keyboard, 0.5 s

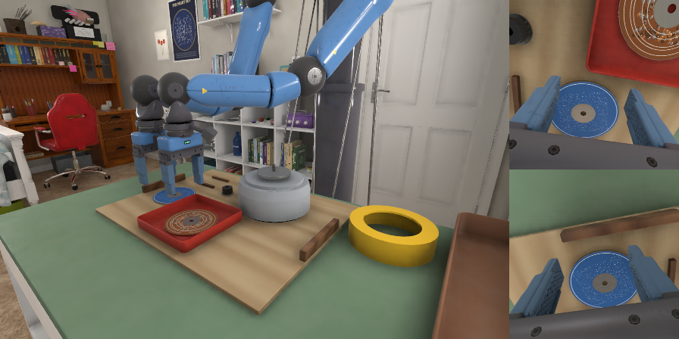R -270 236 703, 0 100 0, 63 0 78, 76. L -178 235 628, 0 100 0, -62 0 -78, 76. Base. Camera 295, -1 31 95, 100 2 0

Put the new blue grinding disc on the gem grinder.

R> d4 f17 w5 L> d2 f19 w6 e1
